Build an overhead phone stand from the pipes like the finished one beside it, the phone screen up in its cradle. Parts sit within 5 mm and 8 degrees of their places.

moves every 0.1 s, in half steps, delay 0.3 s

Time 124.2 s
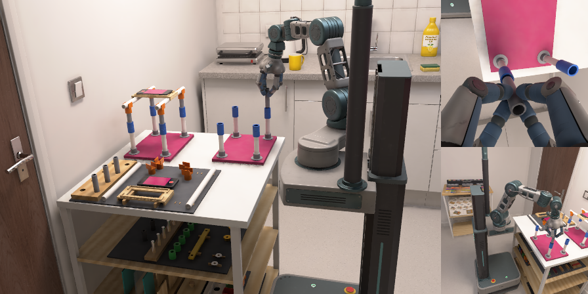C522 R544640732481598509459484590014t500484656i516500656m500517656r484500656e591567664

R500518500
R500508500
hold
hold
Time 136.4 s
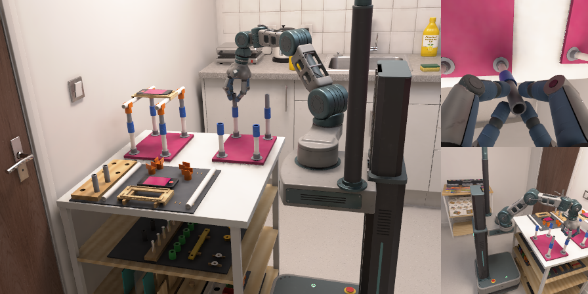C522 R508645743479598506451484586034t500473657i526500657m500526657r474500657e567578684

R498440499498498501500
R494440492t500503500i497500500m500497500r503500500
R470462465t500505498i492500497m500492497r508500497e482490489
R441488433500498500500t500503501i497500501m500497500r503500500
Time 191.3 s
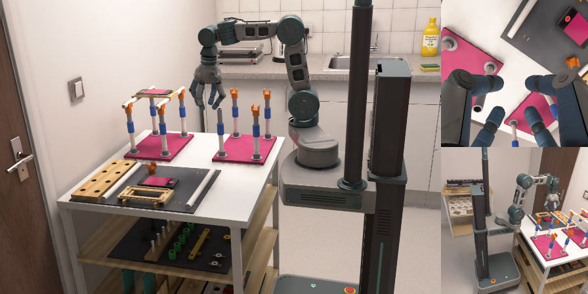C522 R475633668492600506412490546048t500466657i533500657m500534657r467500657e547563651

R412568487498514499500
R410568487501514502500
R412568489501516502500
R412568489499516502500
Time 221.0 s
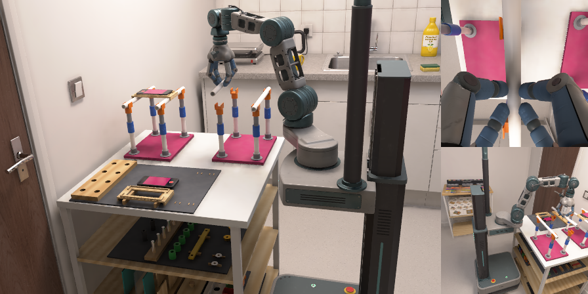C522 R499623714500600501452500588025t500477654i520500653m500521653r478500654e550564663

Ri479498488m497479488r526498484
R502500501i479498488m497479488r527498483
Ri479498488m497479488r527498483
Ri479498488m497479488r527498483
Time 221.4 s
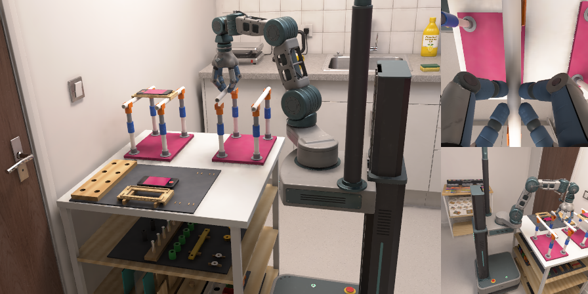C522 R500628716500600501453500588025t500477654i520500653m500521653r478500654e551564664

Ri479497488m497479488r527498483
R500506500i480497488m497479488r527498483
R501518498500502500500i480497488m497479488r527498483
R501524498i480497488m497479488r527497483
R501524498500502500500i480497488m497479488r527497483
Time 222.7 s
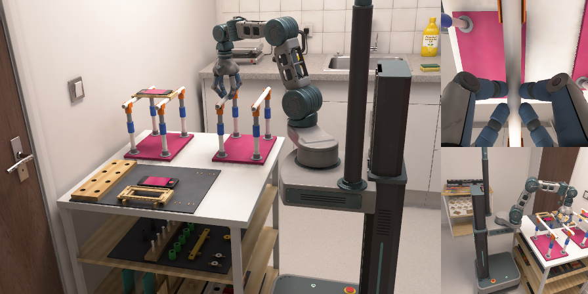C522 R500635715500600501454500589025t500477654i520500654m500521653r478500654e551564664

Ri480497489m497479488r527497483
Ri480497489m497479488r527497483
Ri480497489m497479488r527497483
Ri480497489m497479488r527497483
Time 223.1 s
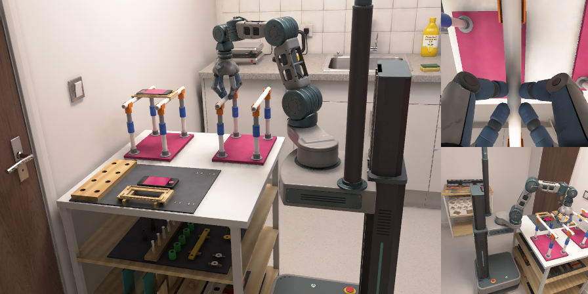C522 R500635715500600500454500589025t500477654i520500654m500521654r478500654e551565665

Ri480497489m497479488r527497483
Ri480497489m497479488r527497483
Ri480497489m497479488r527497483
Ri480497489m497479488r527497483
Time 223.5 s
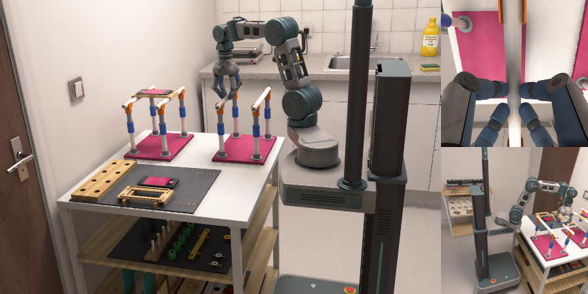C522 R500636715500600501454500589025t500477654i520500654m500521654r478500654e551565664

Ri480497489m497479488r527497483
Rt500512494i482497490m497481489r525497485
Rt500505498i491499496m499491496r512499494
R500498500t500499500i501500500m500501500r499500500
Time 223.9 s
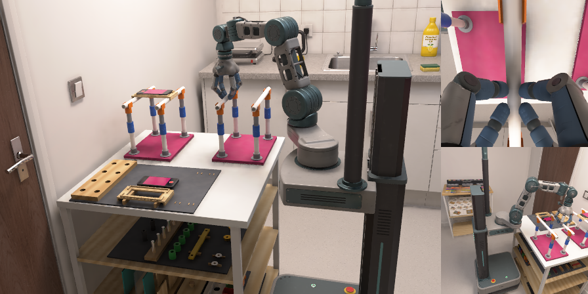C522 R500636715500600501454499589025t500477654i520500654m500521654r478500654e551565664

Rt500498500i503500500m500503500r497500500
Rt500496500i504500500m500504500r496500500
Rt500490501i511500501m500511501r490500501
Rt500487503i515500503m500514503r487500503
Rt500491503m500512503
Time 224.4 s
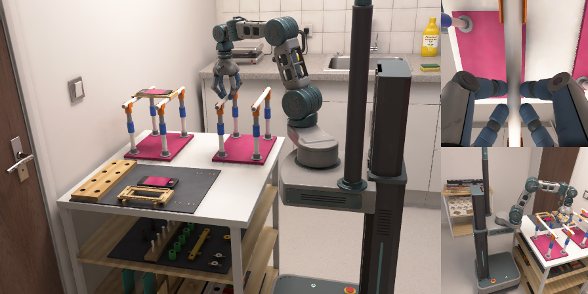C522 R500635715500600501454499589031t500474654i524500654m500524654r475500654e551565664

Ri507500502m500506502r494500502
hold
R500498500
Rm500501500
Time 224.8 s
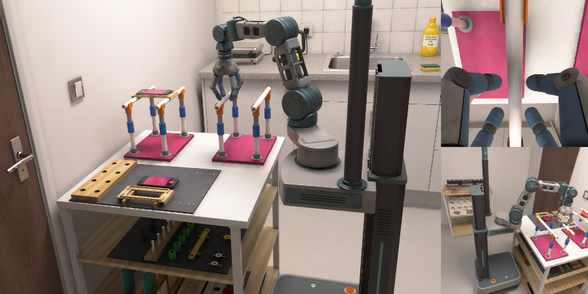C522 R500635715500600501454500589056t500462657i537500657m500537657r463500657e551565664

R500496500
R500484500
R501466498503500503500t500499500i501500500m500501500r499500500
R494456490509494506500
R487456478516488510500
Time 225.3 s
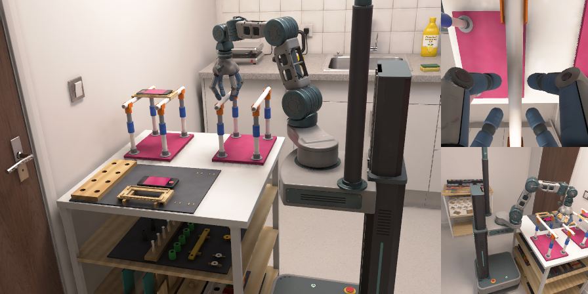C522 R500635715500600501454499589057t500462657i538500657m500538657r463500657e551564664

R477466461519482513500
R468478448519480513500
R456484433514476510500
R445486419505472503500
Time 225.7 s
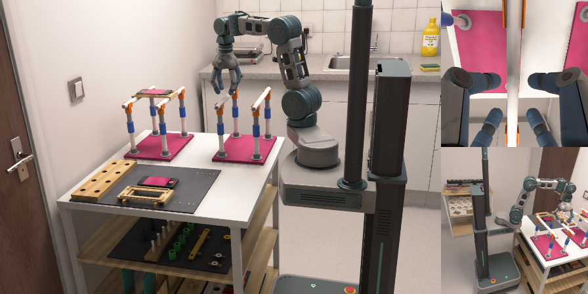C522 R498626712494599509449490585058t500461657i539500657m500539657r462500657e556562657

R436488411502468499500
R436494411501468498500
R437500409501468498500
R437508409501466498500
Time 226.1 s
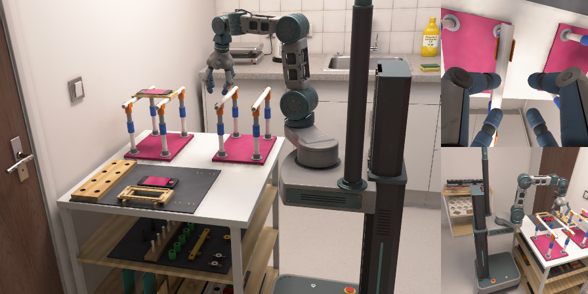C522 R488623697486598515435480573058t500461657i539500657m500539657r462500657e558561650

R436518411501466498500
R438526414499466498500e466502497
R441532416497468495500e455506499
R444538421494468490500
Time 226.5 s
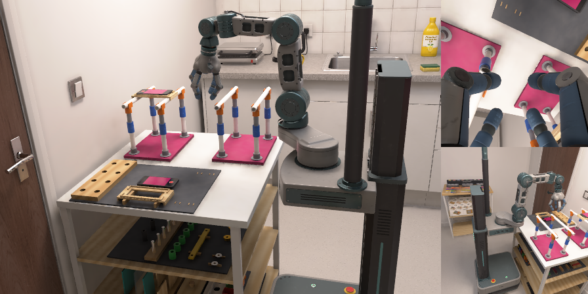C522 R474623678484598512419480555058t500461657i539500657m500539657r462500657e552561646

R444542423491470485500
R445548426492470481500
R446550428494470484500
R446552428493470486500
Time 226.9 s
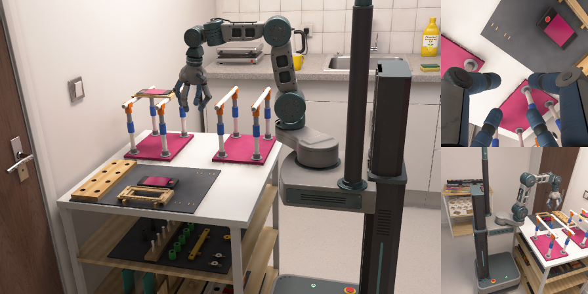C522 R462631660488599506407486534058t500461657i539500657m500539657r462500657e539562645

R447554426496470491500
R445556424499468496500
R446556422500468500500
R446556422499468502500
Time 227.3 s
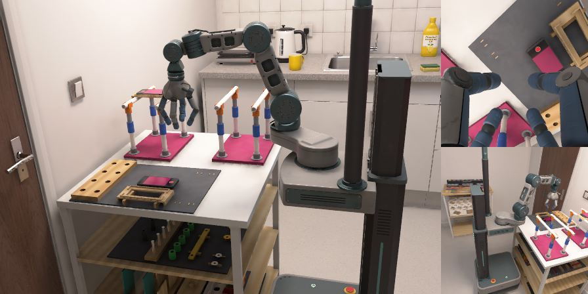C522 R451641644500600500401499513058t500461657i539500657m500539657r462500657e521567640

R446556422499468502500
R444554421499468502500
R444556421499470502500
R445556424499470502500
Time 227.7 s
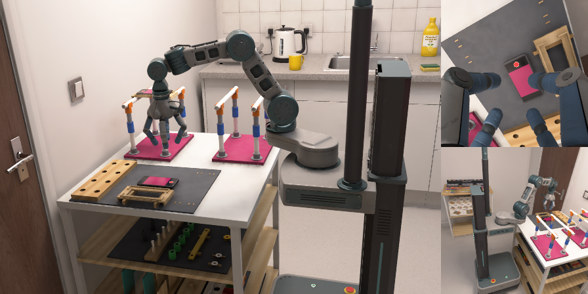C522 R440654627501600500401501489058t500461657i539500657m500539657r462500657e508572632

R449554427499470502500
R450550429499470502500e447548457
R461540444500476500500e459546467
R473528462500484500500
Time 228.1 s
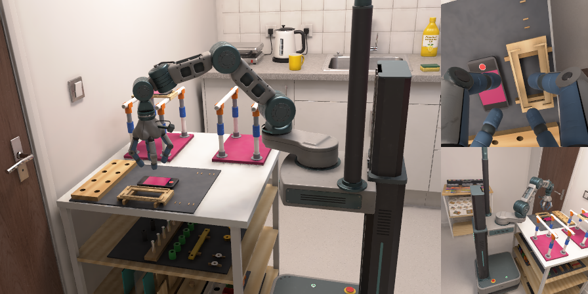C522 R428666610500600500406500467058t500461657i539500657m500539657r462500657e495581622

R485514479499492502500
hold
R500500500
hold
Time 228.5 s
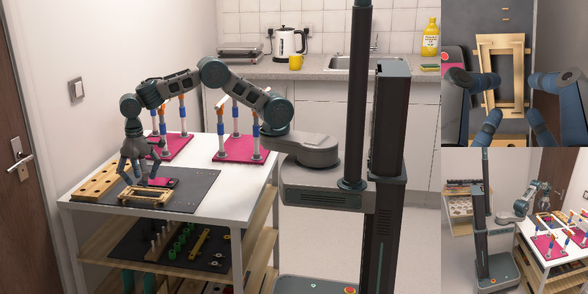C522 R421673599501600501412501452058t500461657i539500657m500539657r462500657e488588616

hold
R500512500
R500530500
R500550500
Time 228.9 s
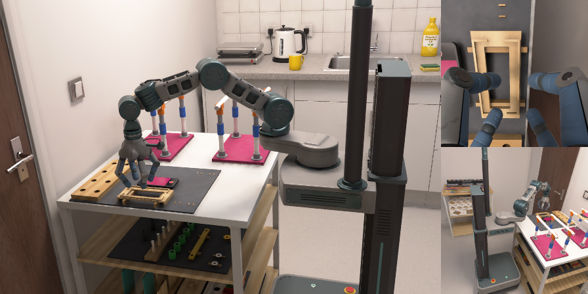C522 R421674599500600500412500452058t500461657i539500657m500539657r462500657e488588616

R500562500t500502500i498500500m500498500r502500500
R500558500t500512500i488500500m500488500r512500500
R499546502
R500528500t500511500i488500500m500488500r512500500
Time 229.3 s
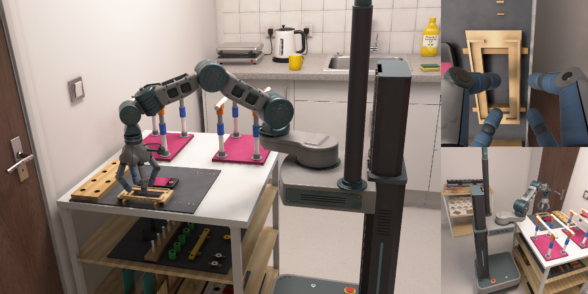C522 R421681599500600500412500452058t500461657i539500657m500539657r462500657e486592616

Rt500504499i494500498m500494498r506500498
Rt500511495i484500493m500484493r516500493
R500500500t500518491i474500486m500474486r526500486
Rt500519490i472500484m500472484r528500484
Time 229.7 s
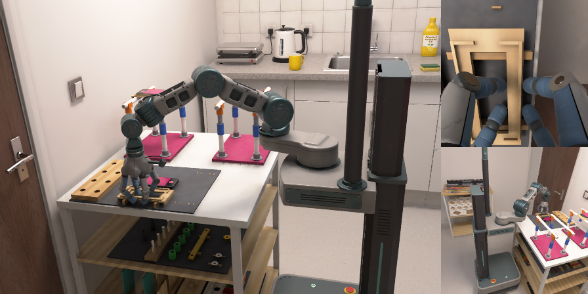C522 R420690599500600500412500452034t500474658i527500658m500527658r473500658e484595615

Rt500519490i471500483m500471483r529500483
hold
Rr529500483
hold
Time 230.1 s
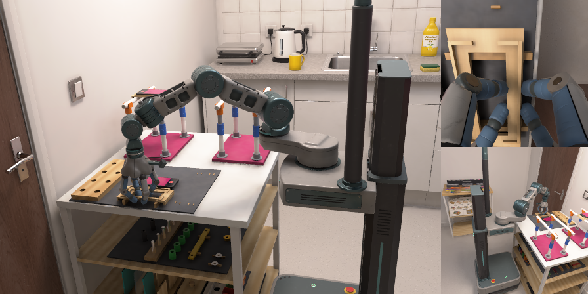C522 R420690599500600500412500452028t500477656i524500656m500524656r476500656e484595615

R500486500
R500468500
R503446503
R508430508
R526424527
R546426547
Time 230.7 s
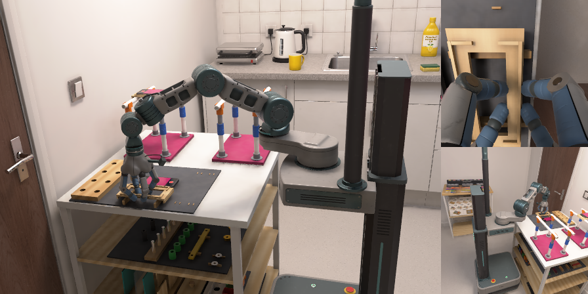C522 R421685599500600500412500452028t500477655i524500656m500524656r477500656e486592616

R558430563
R563434566
R563438566
R565440567
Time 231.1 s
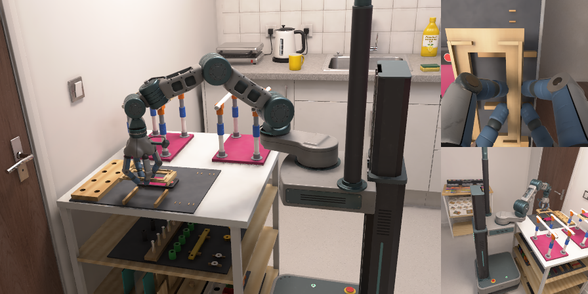C522 R427670606499600500412500452028t500477655i524500656m500524656r477500656e496581623

R565442569
R565442569
R565442569
R565442569
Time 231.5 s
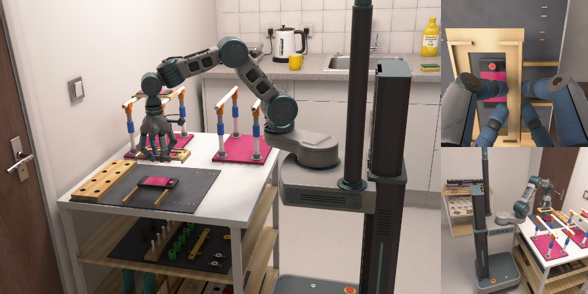C522 R440657621499600500412499452028t500477655i524500656m500524656r477500656e512571633

R565440569
R565440569e570484533
R565442569e569488530
R567442569501502498500
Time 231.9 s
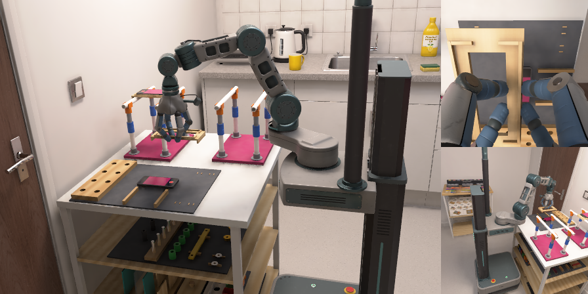C522 R454644635499600500412499452028t500477655i524500656m500524656r477500656e527565640

R567446569
R566450571
R568456573
R570462574
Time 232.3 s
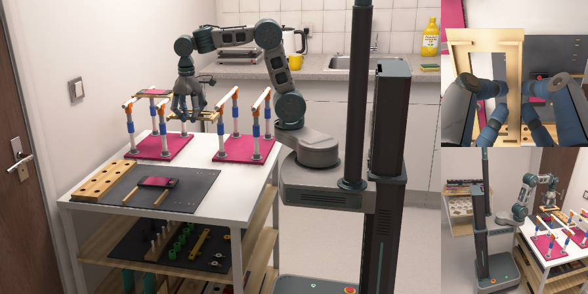C522 R468632650499600500412500452028t500477655i524500656m500524656r477500656e542562646

R573470577
R575476577
R574486579
R574496579
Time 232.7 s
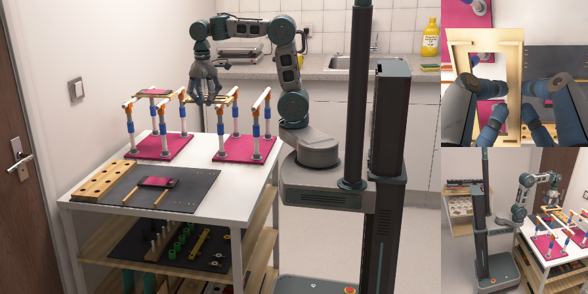C522 R483623666500600500412500452028t500477655i524500656m500524656r477500656e554561649

R574504579
R576510580
R571514576
R566516571
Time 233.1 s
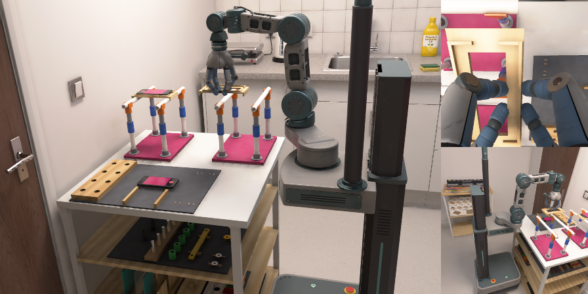C522 R499620683500600500412500452028t500477655i524500656m500524656r477500656e564561651

R550520552e523502514
R531522531
R515516514
hold
